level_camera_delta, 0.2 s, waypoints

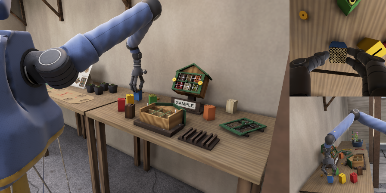R -59 374 1482, 0 100 0, -57 0 -82, 44, tips 0 -34 176, 15 33 178, -15 33 178. Base. Camera 480, 0 28 96, 100 1 0

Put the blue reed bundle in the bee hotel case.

R500455496499501500485t500517496i500487497m500488497 B500500500
